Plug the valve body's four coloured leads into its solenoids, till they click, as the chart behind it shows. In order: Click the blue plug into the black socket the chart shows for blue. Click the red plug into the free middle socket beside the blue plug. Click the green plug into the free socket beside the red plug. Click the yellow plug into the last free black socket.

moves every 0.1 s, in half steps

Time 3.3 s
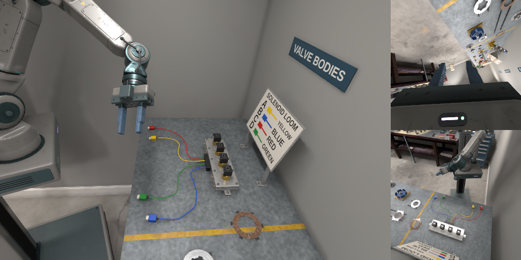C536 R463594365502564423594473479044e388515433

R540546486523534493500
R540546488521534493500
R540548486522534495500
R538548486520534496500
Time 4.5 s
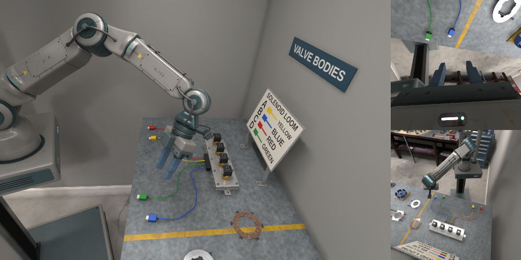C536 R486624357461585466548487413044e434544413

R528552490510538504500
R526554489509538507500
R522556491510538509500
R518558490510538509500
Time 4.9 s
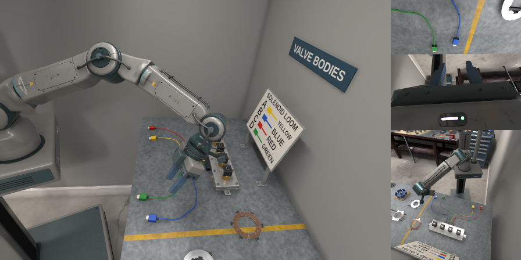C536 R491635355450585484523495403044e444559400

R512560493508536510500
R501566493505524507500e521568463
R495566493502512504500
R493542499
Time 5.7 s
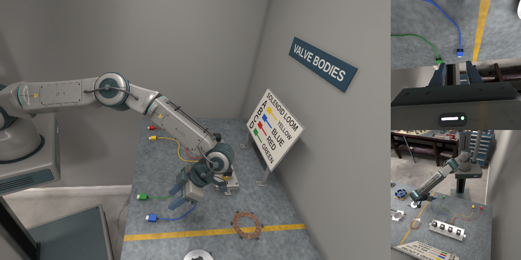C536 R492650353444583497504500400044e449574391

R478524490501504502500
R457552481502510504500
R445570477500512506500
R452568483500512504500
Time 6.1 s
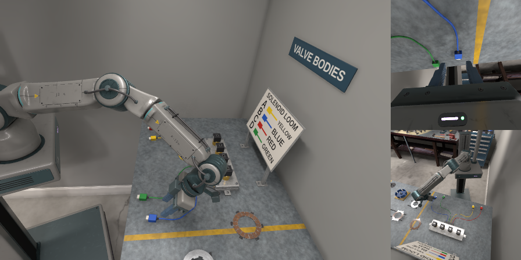C536 R485658350442581501499500400044e449575391

R459560491
R468550496
R476536499500500500500
R483526501
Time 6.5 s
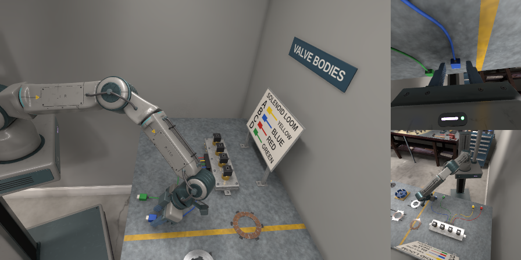C536 R478669349441581503496500400044e449577391

R491512499
hold
R500500500
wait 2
R500500500500500500460
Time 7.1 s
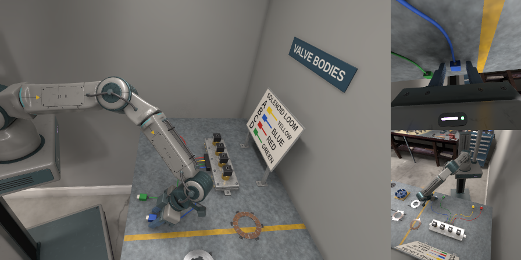C536 R476670349441581503496500400044e450577392

R500500500500500500460
R500500500500500500460
R500500500500500500479
hold
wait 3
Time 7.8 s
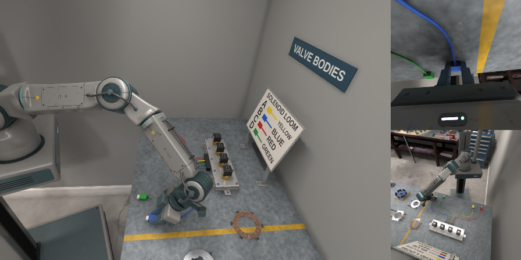C536 R476670349441581503496500400021e450577392

R503478501500500496500
R505454502502500488500e488450518
R513430516504500474500e477414529
R522422532505498465500
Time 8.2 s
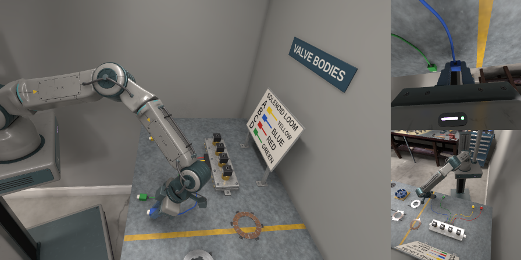C536 R478661351451587504496503400021e447568395

R532422552505498461500
R538430564505498459500
R542442574505498459500
R543448577505498459500
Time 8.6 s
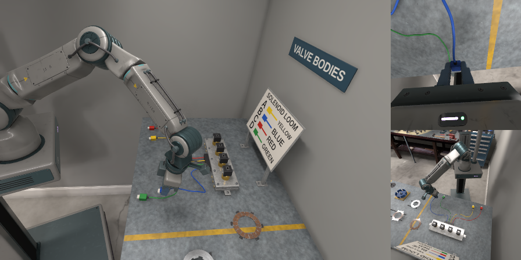C536 R486647364478597506499506400021e438547403

R545454581505498459500
R545456583505496459500e448438537
R547460587505496459500e448446537
R548464588504498457500
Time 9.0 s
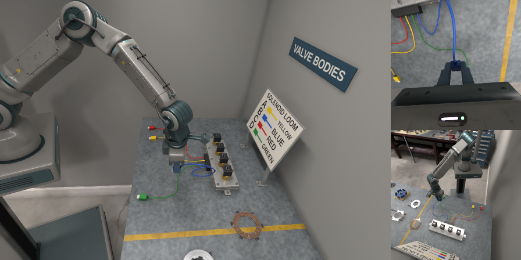C536 R496639381506599508503508400021e428534410

R548468588504498457500
R550470588502498458500
R552472589502498458500
R553476591502498458500
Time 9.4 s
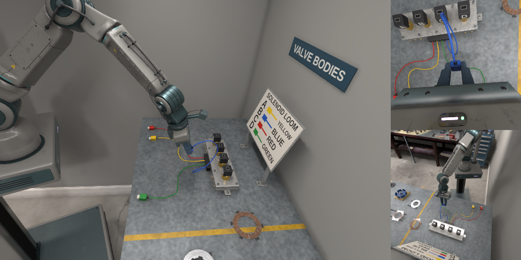C536 R506633399535593510507508401021e419527415

R554478588502498458500
R554482584501498461500
R541488563500500470500
R528494542500500478500
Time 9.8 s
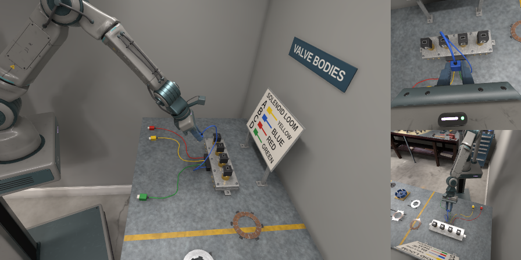C536 R516630414556582510510505401021e416524414

R522496528502500484500
R522496526501498487500e513500469
R520500522500500489500
R516504524500500489500
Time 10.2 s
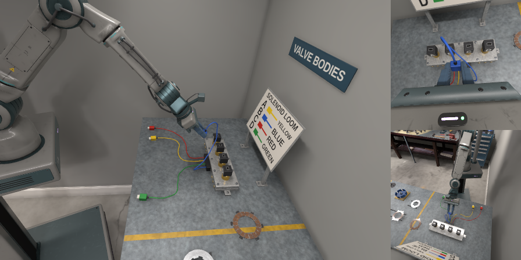C536 R520631419562577510511504401021e418524409

R524506527500500485500e537518387
R538502530499500477500
R549504545501498471500
R553516543501498471500
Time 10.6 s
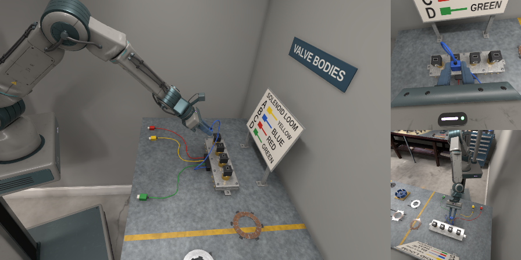C536 R527632426574567510512502401021e427530390

R557532528500500470500
R556542514500500474500
R550542510
R533532506
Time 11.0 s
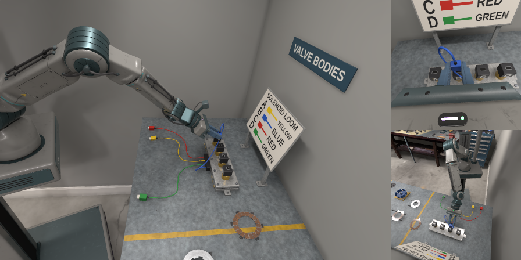C536 R538639429582556510512501401021e437545385

hold
hold
hold
hold
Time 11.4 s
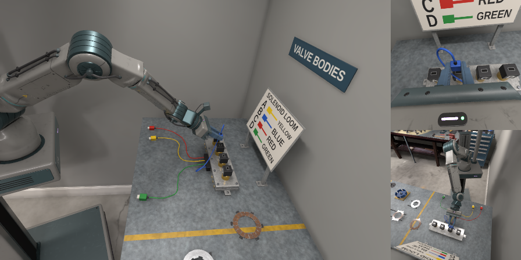C536 R539640429582556511512501401021e439547385

R505514496498504501500
R508524492500506500500
R507522495500504500500
hold
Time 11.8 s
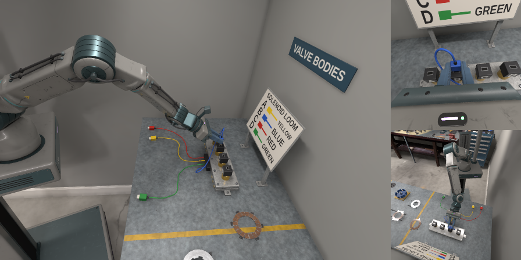C536 R540644428583556508510500400021e440550386

hold
hold
hold
R500506500499500503500
R501510502499500507500
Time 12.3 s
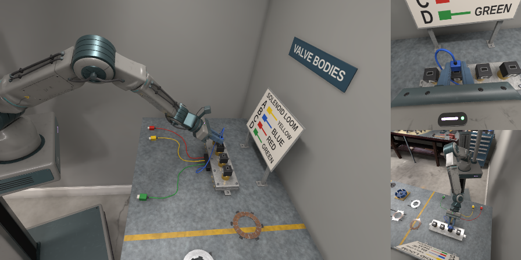C536 R540644428582556508510500400021e440550387

R499512503
R499512503
R499516498
R499518498
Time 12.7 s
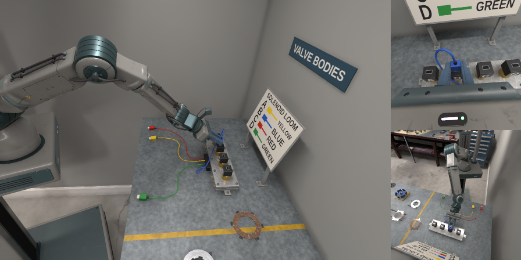C536 R540646429581558508510500400021e441551388

R499522498
R500528500
R500534500e509520496
R500538500e510522498
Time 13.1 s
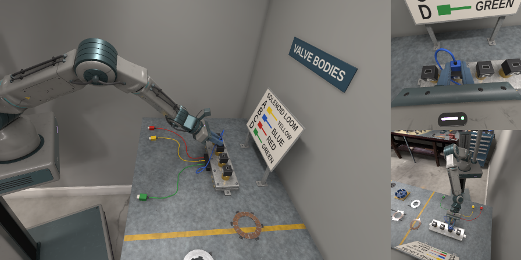C536 R540647429582556508510500400021e441552387

Re508518499
R500532500
hold
hold
R500518500
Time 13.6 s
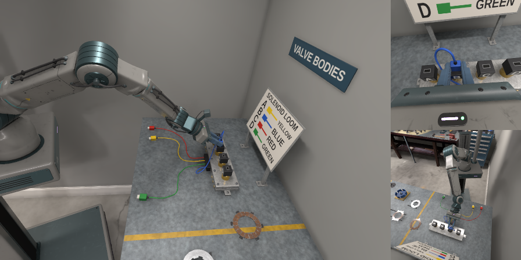C536 R540648429582556508510500400021e442553386

R500510500
R500504500
R498500501
hold
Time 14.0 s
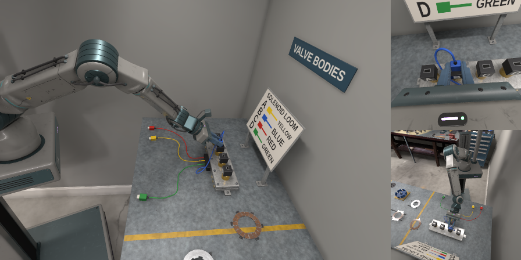C536 R540648429581558508510500400021e441552387

hold
R498498501501500502523
hold
R500498500
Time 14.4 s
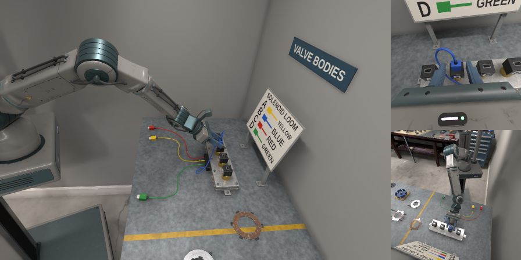C536 R540648429581558508510500400044e441552387

hold
R497500499
R484490498
R468476496499500503500
R448466496499500513500
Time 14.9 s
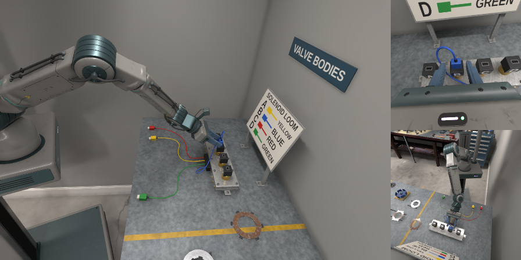C536 R537646428580559508510500400044e439549387

R438464498497500525500e454424530
R443474509498500527500
R455486517499500524500
R461492521499500524500
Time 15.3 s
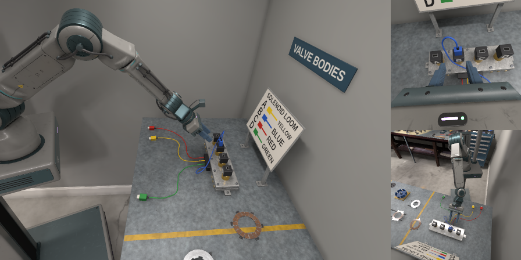C536 R526641429570572507510500400044e431536394

R465488521498500522500
R468488526500500520500
R467498525500500520500
R466502523498502522500
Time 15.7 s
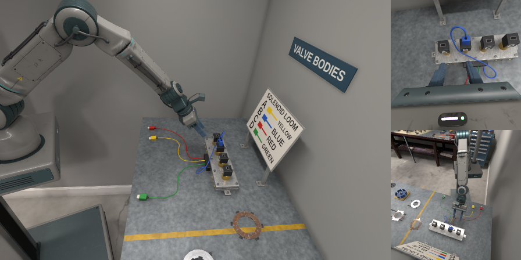C536 R519639434558581506509501400044e427531401

R458502530498502527500
R447504544497500534500
R441508551496500538500
R440508553497500540500
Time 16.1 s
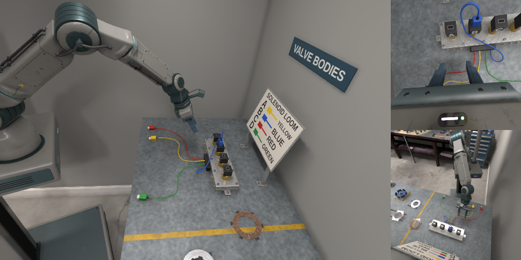C536 R509640442539592504508501400044e430535394

R441508555497500540500
R441510555497500540500
R442512554497500540500
R442514554497500540500
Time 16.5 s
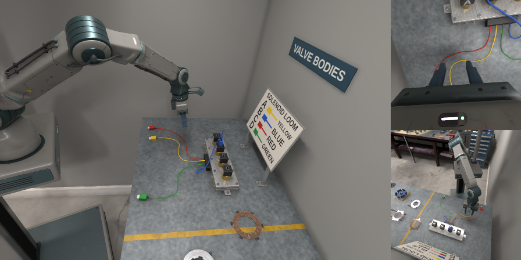C536 R497642453512599502508501400044e436542396

R442516554497500540500e524546536
R442516552497500540500
R442518552497500540500e526560537
R444522552496500538500e531576528
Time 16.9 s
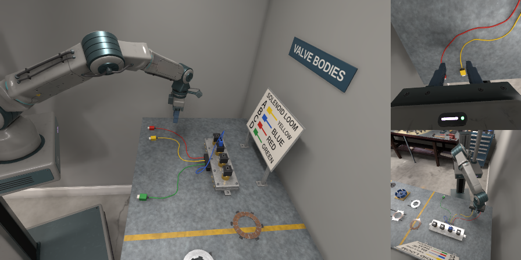C536 R485644464484599500507502400044e441552403

R445526549496500538500e533588527
R444526547496500538500e527588534
R442530544495502541500e522596536
R443536541495500541500
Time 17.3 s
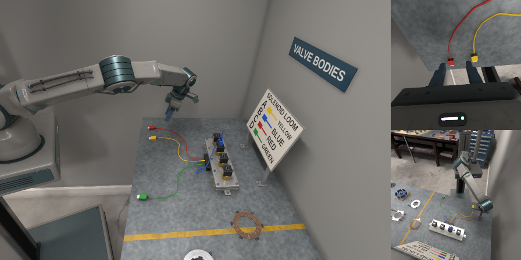C536 R474649474458591498507501400044e446570409

R450544530497500534500
R457544522499500524500
R472532510499502513500
R488516503
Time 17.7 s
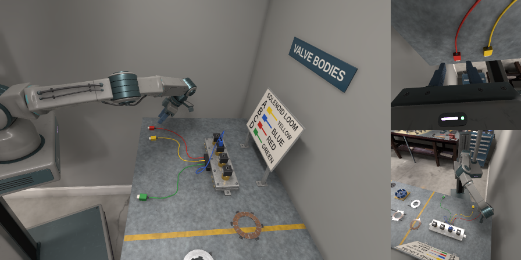C536 R465657478442581496506500400044e447583415

hold
hold
R481524495500494504500
R464548491499490509500
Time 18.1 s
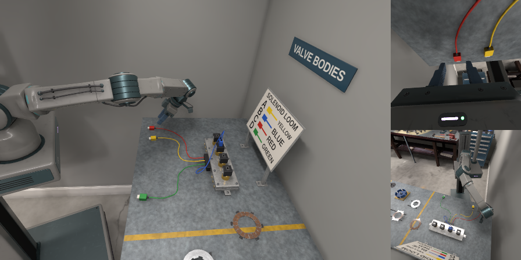C536 R464659478441581496507500400044e447584415

R458556492498490510500
R465542495499494507500
R473530498
R481522497
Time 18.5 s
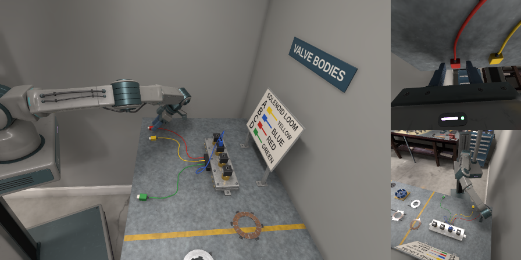C536 R456668477437577492512500401044e448589415

R490512498
hold
hold
R500500500500500500460
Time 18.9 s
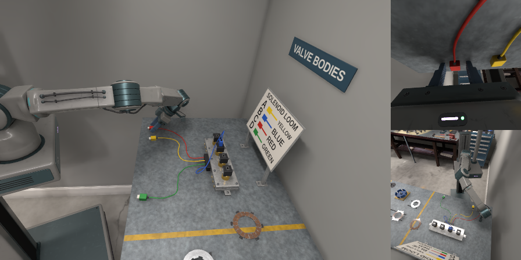C536 R455670477437577492512500401044e448589414

R500500500500500500460
R500500500500500500460
R500500500500500500490
R500500500500500500490
R500500500500500500490
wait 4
R503478501502500495500
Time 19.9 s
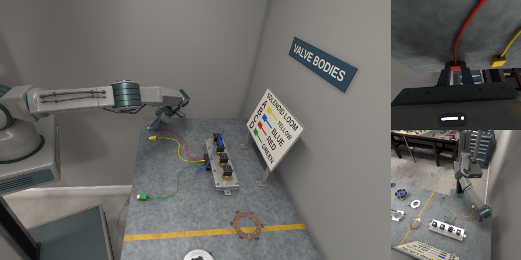C536 R455670477437577492512500401021e448589414

R506452500501500487500
R519428488503500475500
R534420473503500466500
R551422455505500459500
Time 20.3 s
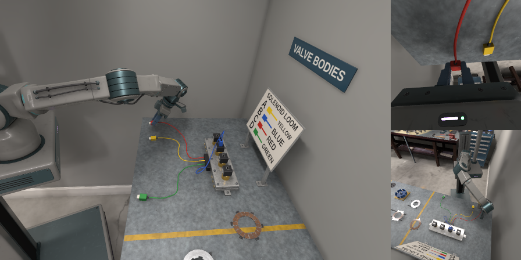C536 R459658474450586493512500401021e448575407

R559432443504500457500
R564444436505500459500
R569450432503500460500
R570456430503500460500
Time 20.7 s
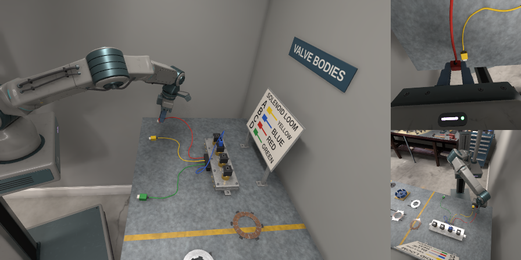C536 R472646462477597496512499401021e443556394

R571458427504502457500
R573464426504502457500
R575466425504500457500
R578470426505500459500
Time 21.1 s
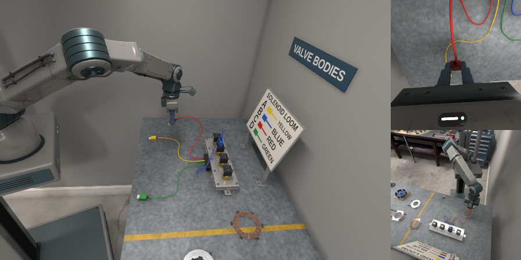C536 R486639447506600499511498401021e436544382

R579472424505500459500
R579476424505500459500
R580478426504500457500
R580480428504502457500
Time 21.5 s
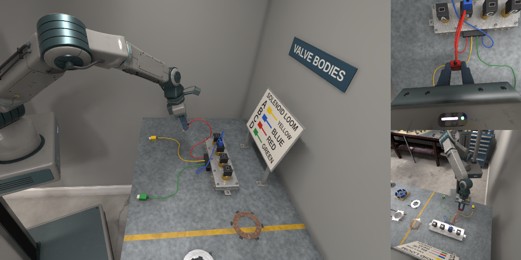C536 R502634432534594502511498401021e430536374

R580484428505502459500
R583488429505500459500
R586496432505500459500e498502486
R588506440505500459500e514524477
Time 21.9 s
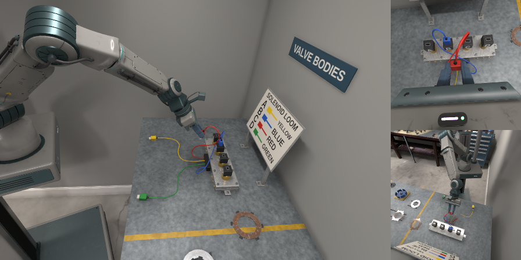C536 R519632418559580505510499401021e427534371

R589518448505500459500e530556457
R581534466506500463500
R572542485506502467500
R558544500502502480500
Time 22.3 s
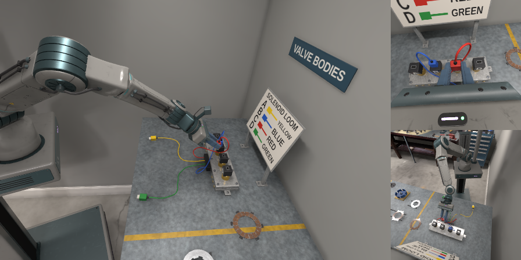C536 R535637410578563508510500400021e434548362

R545538503
R526522504
hold
hold
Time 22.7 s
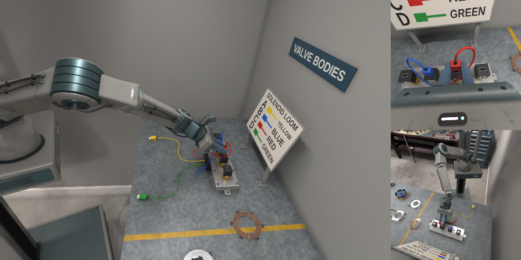C536 R541643411580560507509500400021e438556362

hold
hold
R501504502
R502510504
R502516504502500499500
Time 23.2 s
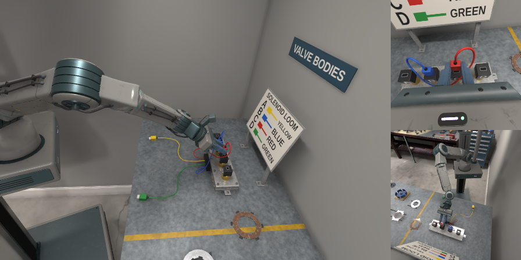C536 R541643411580560507509499400021e439556363

R501516502
R499514498
R500514500
R500516500
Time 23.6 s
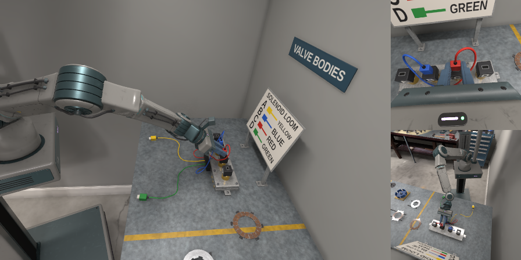C536 R541646411580559508509500400021e440559362

R500518500
R500522500e506520493
R502528499
R502534499
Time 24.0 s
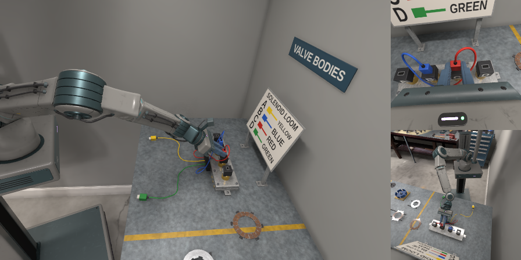C536 R541647411582557508509500400021e440562360

R502538499
hold
R502534499499500507500
hold
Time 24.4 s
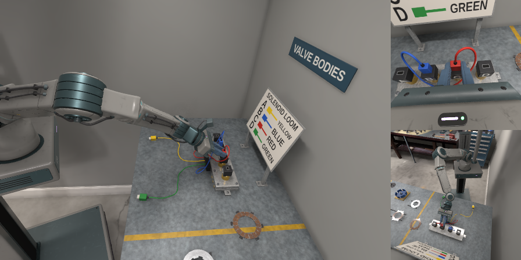C536 R541647412582556508510500400021e440563360

hold
R500530500
R500534500
R500538500
